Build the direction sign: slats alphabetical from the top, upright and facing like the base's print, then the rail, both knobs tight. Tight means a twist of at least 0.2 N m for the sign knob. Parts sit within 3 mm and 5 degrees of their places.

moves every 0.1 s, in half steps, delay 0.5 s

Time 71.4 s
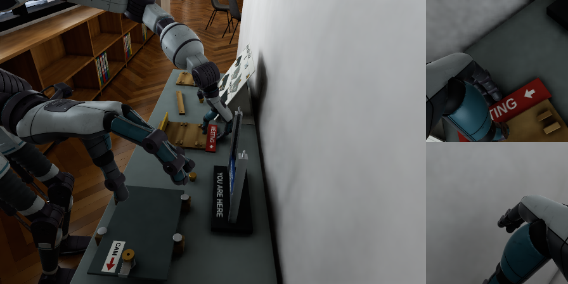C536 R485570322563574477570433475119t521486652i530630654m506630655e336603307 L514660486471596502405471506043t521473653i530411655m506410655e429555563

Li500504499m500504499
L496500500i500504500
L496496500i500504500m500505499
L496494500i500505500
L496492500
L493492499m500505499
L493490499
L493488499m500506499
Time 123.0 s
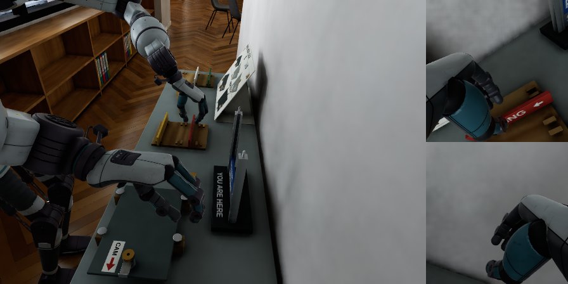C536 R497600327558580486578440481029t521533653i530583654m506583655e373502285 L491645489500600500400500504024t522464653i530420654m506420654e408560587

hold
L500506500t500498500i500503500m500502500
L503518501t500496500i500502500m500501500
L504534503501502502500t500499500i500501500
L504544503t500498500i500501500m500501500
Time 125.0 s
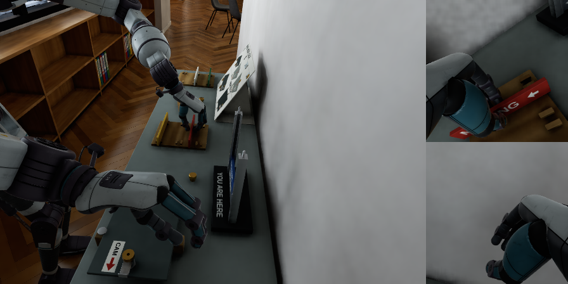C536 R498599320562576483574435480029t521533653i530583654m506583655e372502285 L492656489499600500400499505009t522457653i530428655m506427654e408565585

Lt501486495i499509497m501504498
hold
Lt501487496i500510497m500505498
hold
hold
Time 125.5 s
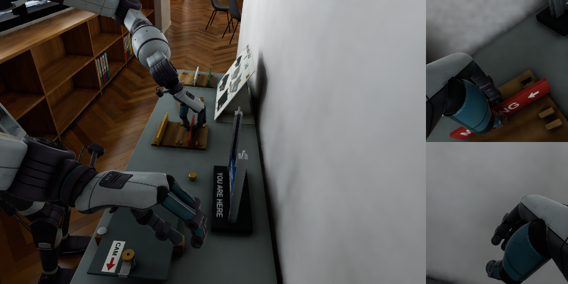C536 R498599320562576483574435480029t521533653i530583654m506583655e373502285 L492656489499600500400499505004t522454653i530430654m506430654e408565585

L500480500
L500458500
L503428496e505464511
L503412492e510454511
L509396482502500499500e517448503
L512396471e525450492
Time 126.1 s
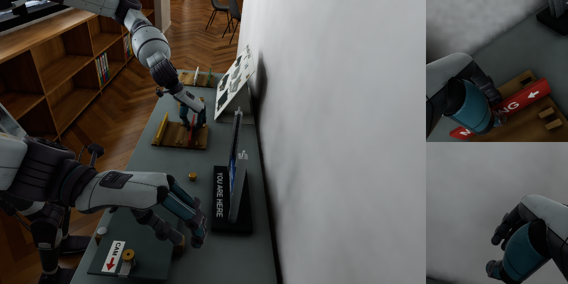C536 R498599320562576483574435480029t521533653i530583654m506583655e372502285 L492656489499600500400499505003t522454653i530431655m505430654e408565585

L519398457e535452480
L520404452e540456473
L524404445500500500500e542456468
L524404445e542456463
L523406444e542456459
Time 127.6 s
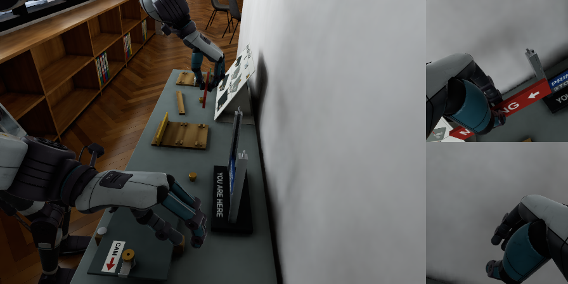C536 R498599320562576483574435480029t521533653i530583654m506583655e372502285 L506591455501600500400501505003t522454653i530431655m505430654e434534561

L543502400e528502396
L543500402500500496500e522500397
L539502409e516502402
L531506428e510506421
L523510448498498496500e505508444
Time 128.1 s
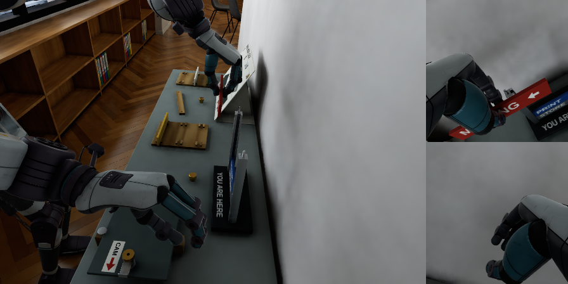C536 R498599320562576483574435480029t521533653i530583654m506583655e373502285 L518587430502600501400502504003t522454653i530431655m505430654e444532535

L517512467e502508463
L512512476e501506475
hold
L503504496
hold
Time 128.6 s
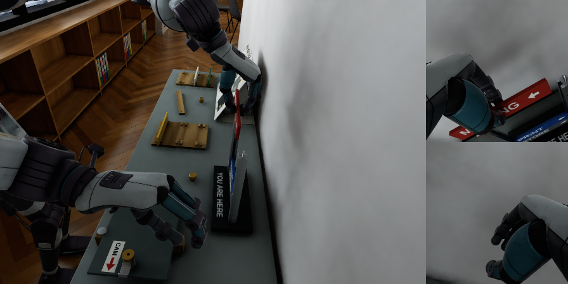C536 R498599319562576483574435480029t521533653i530583654m506583655e373502285 L527588407503600501400503504003t522454653i530431655m505430654e448533513

hold
L498512501497500499500
L498522501496500500500
L498526501496498500500
L501520502
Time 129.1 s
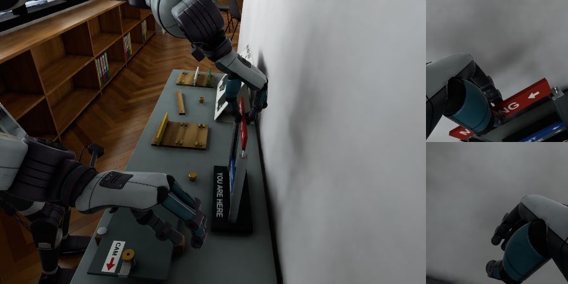C536 R498599320562576483574435480029t521533653i530583654m506583655e373502285 L529590403504600500400504504003t522454653i530431655m505430654e449534509

L500516500
L500516500
hold
hold
hold
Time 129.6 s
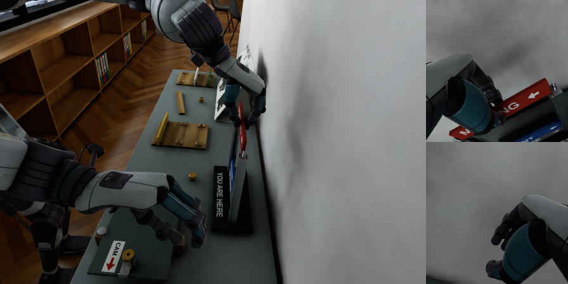C536 R498599320562576483574435480029t521533653i530583654m506583655e373502285 L529594403504600498400504503003t522454653i530431655m505430654e448536510

L498500501
L498504501
L500518500
L500536500
L500562500e496528496
L500578500e495534494
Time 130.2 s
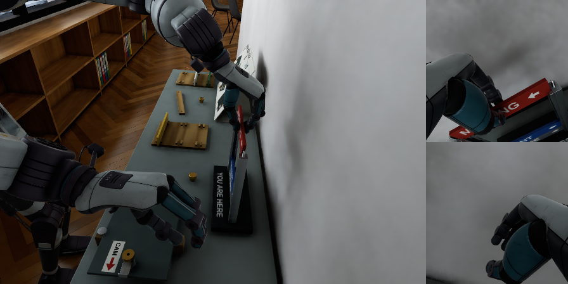C536 R498599320562576483574435480029t521533653i530583654m506583655e373502285 L529596403504600498400504503003t522454653i530431655m505430654e448538510

L500590500e494544492
L500594500e489568492
L500590500e485580492
L497584499
L500566500
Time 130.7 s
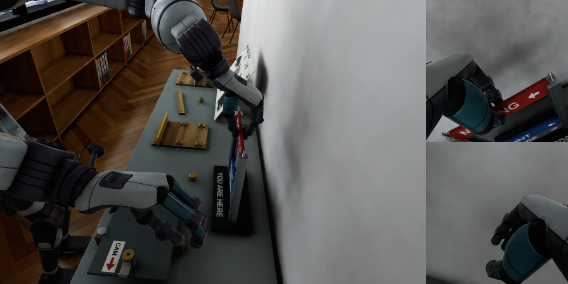C536 R498599320562576483574435480029t521533653i530583654m506583655e372502285 L529605403504600498400504503003t522454653i530431655m505430654e447544509

L499548498
L500530500
L498522501
hold
L500502500
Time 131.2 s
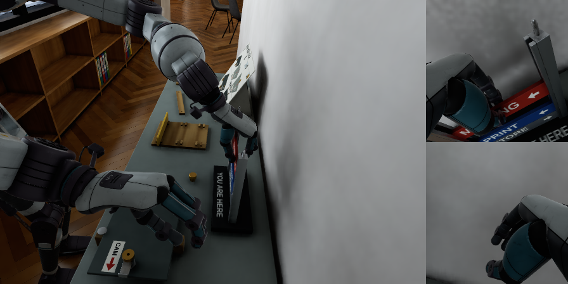C536 R498599320562576483574435480029t521533653i530583654m506583655e373502285 L529626403504600498400504503003t522454653i530431655m505430654e445558507

hold
hold
Lt501494498i500505498m500503499
Lt501500500i500501500m500501500
Lt500501500i500499500m500499500
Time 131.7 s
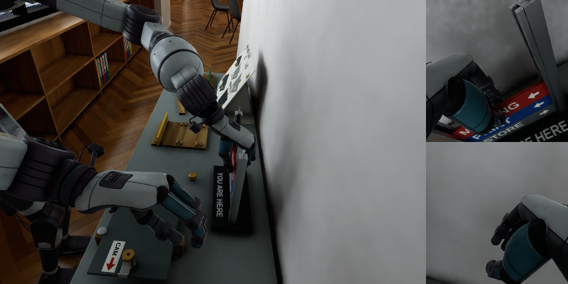C536 R498599320562576483574435480029t521533653i530583654m506583655e373502285 L529634403504600498400504503003t522454653i530431655m505430654e443562506

Li500499500m500499500
Lt500501500i500499500m500499500
Li500499500m500498500
Lt500505500i500495500m500495500
Lt500508500i500491500m500492500
hold
L500500500
hold
Lm501499500
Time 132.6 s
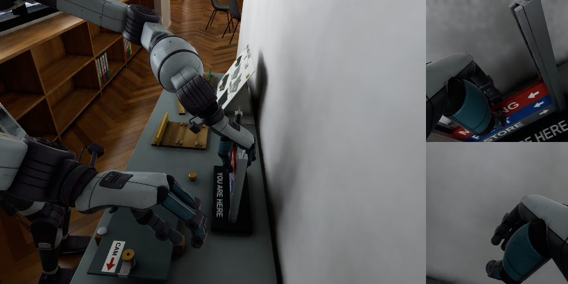C536 R498599320562576483574435480029t521533653i530583654m506583655e373502285 L529634403504600498400504503008t522457653i530428655m505428655e443563506

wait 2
L500488500
L500470500
L487450500e507472514
L463442503e507468528
L433452505e505478540
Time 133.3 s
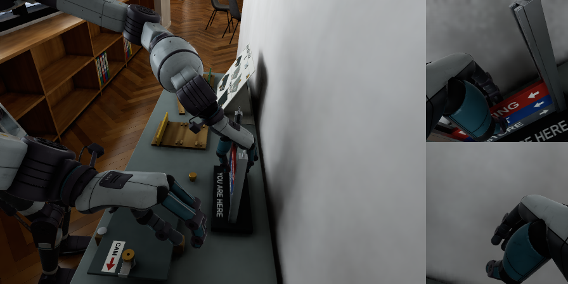C536 R498599320562576483574435480029t521533653i530583654m506583655e373502285 L529634403504600498400504503024t521464653i530420655m506420655e443563506

L407476507e498496546
R500500500 L394498520e492508555
L401506543e487510572
L425510574502500504500e483508587
L457512598e480504598
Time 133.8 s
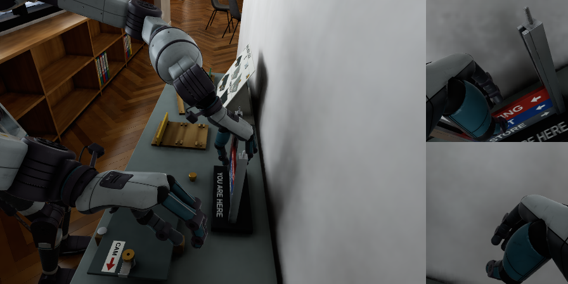C536 R498599320563576483574435480029t521533653i530583654m506583655e372502285 L524624403505600498400505503024t521464653i530420655m506419655e445557512

L485510613e474498605
L500510619500502504500e470494605
L504510619e466492602
L505510616e462492598
L504510614501500502500e457490593
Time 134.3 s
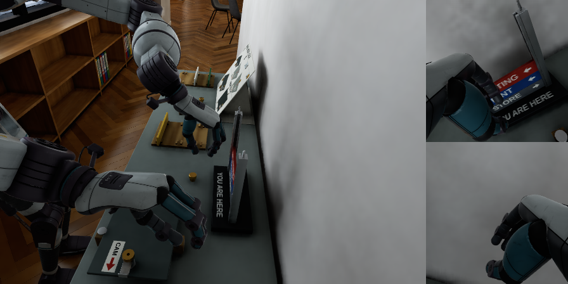C536 R498599319562576483574435480029t521533653i530583654m506583655e372502285 L502623414505600498400505503024t521464653i530420655m506419655e441559531

L505508616e454488591
L505510616501500502500e453488589
L505510616e449490586
L504508614e447488581
L505506616501500502500e442486576
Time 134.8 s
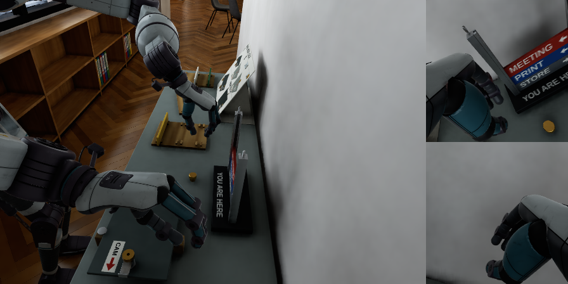C536 R498599320563576483574435480029t521533653i530583654m506583655e372502285 L502626444504600498400504504024t521464653i530420655m506419655e432557557

L504510614e442486572
L504510614503500501500e442486567
L503510613505500497500e446484561
L503508613512500494500e447484556
L502510611518500491500e452486547
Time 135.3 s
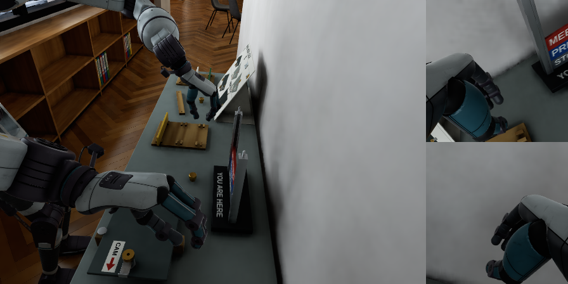C536 R498599320563576483574435480029t521533653i530583654m506583655e372502285 L503628473503600498400504504024t521464653i530420655m506419655e418554579

L501510609524500490500e457488540
L501508609529500487500e463488532
L501512609532500488500e467492528
L504510610535500489500e471492523
L503512608537500493500e476492519
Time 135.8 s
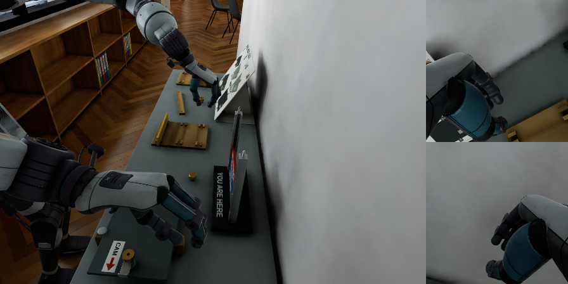C536 R498599320562576483574435480029t521533653i530583654m506583655e373502285 L504630503506600505400506505024t521464653i530420655m506419655e404550594

L503510608538498494500e479492515
L505512607537498497500e482494513
L505512607535498498500e484494513
L505514607532498502500e486494512
L505508612526496503500e482490513
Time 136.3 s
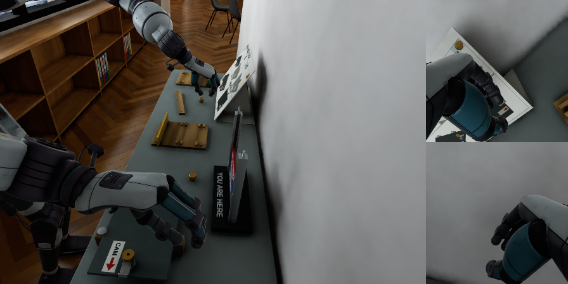C536 R498599320562576483574435480029t521533653i530583654m506583655e373502285 L504633533515594531401514508024t521464653i530420655m506419655e395548601

L504510614515496508500e475486517
L507508615501496511500e466482522
L508504617486498512500e459478525
L506506618475498513500e454476528
L504506619468498512500e457476526
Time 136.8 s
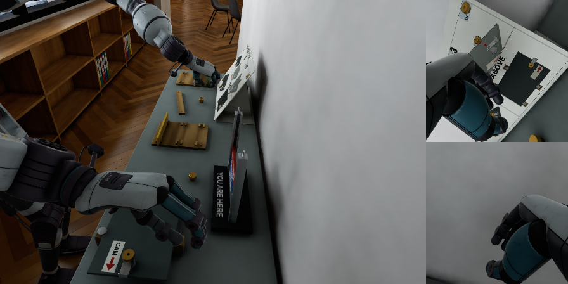C536 R498599319562576483574435480029t521533653i530583654m506583655e373502285 L506635562516580557401512510024t521464653i530420655m506419655e391546605

L507506620465498511500e463478521
L508504622464498509500e474480515
L506504618465500506500e480494510
L507504611466500504500e482518505
L507506606467500501500e488542499
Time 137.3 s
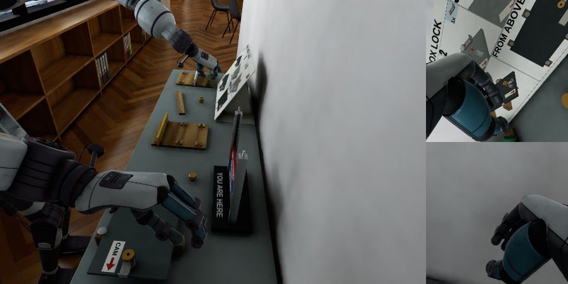C536 R498599320563576483574435480029t521533653i530583654m506583655e372502285 L507637592506585552400503507024t521464653i530420655m506419655e381541610

L505518603469500500500e497568490
L505530594469500500500e512580478
L504534570472500498500
L502528544479500497500
L500514518487500497500
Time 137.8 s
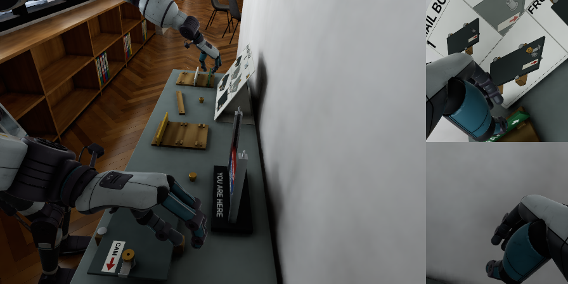C536 R498599320563576483574435480029t521533653i530583654m506583655e372502285 L508639621499597524400498507024t521464653i530420655m506419655e377542612

hold
hold
hold
L501512502502500499500t500497500i500503500m500503500
L504526503t500496499i500504499m500501499
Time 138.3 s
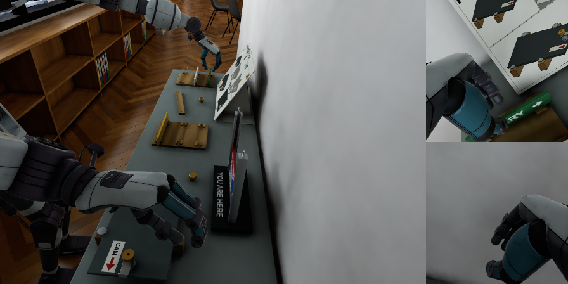C536 R498599320562576483574435480029t521533653i530583654m506583655e373502285 L508646638499600500400499507024t521464653i530420655m506419655e382557607

L503540501t500499500i500502500m500501500
L503544501502498499500t500499500m500501500
L500540500
L498530501
L500514500
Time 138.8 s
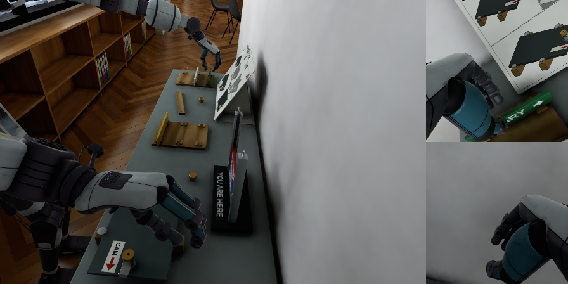C536 R498599320562576483574435480029t521533653i530583654m506583655e373502285 L508647638500600500400500507022t522463653i530421655m506421655e382558606

hold
Lt500501500
Lt500499500i500504499m500501500
Lt500496500i500507499m500505500
hold
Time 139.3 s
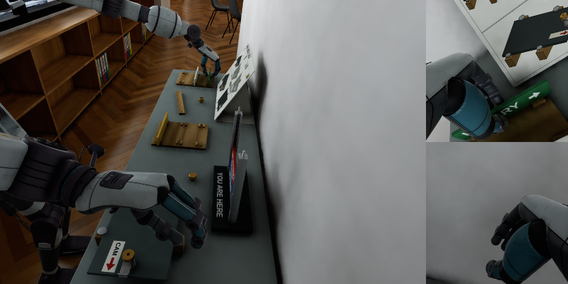C536 R498599320562576483574435480029t521533653i530583654m506583655e373502285 L509656639500600501400500506019t522461653i530422655m506422654e384563604

Lt500496500i500505500m500505500
Lt500496500i500504500m500505500
Lt500496500i500504500m500505500
Lt499500500i500499500m500505500
Lt500499500i500501500m500500499
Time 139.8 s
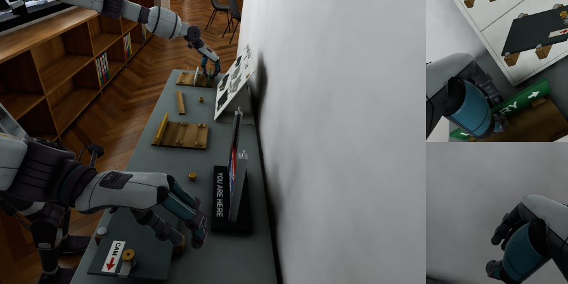C536 R498599320562576483574435480029t521533653i530583654m506583655e373502285 L509657639500600501400500506013t522459653i530427654m506425654e384563603

Lt500493498i500504499m500501499
Lt501487496i499508497m500502498
Lt501485495i499509496m500504498
Lm500505498
L500500500i500509497
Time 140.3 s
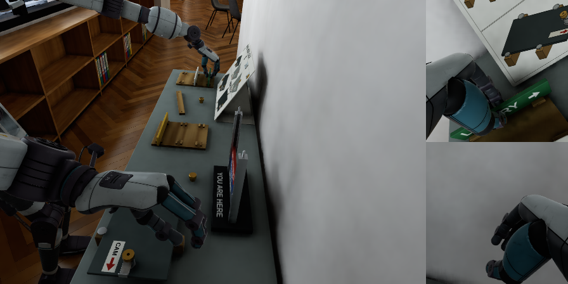C536 R498599319562576483574435480029t521533653i530583654m506583655e373502285 L509657638501600501400500506006t522457654i530430655m506431655e384563603

hold
Li500510497
L500496500
L500480500
L500458500
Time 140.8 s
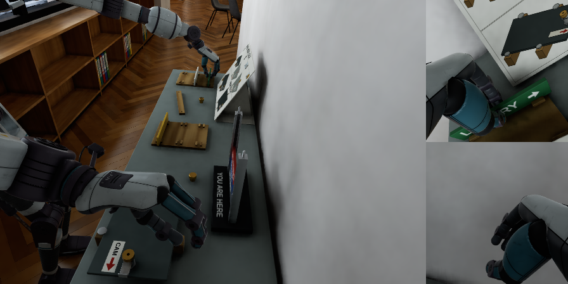C536 R498599320562576483574435480029t521533653i530583654m506583655e373502285 L509657639500600501400500506003t521454653i529431654m506431654e384563603

L499428498e480454526
L498406492504500500500
L499394476510500497500
L502396459515500495500
L502406438521500492500
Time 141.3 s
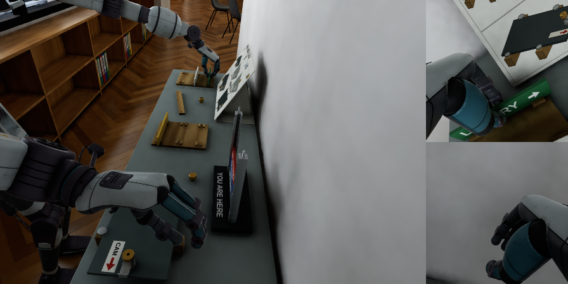C536 R498599320562576483574435480029t521533653i530583654m506583655e373502285 L509655638500600501400500506003t521455653i530431655m506431654e383561605

L503418422526500489500
L503438404529500487500
L505450394530500485500
L507462389529502483500e491494505
L509466388529502481500
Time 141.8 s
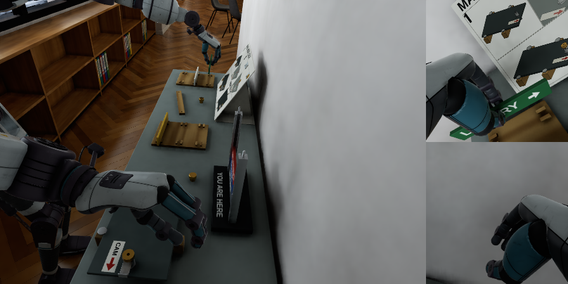C536 R498599320563576483574435480029t521533653i530583654m506583655e373502285 L509630633504599510400503506003t521455653i530432655m506431654e372546614

L507470389528502479500
L506472387527502478500
L506470387526502476500
L506470387524502477500e532524484
L508472391519502479500e537520481
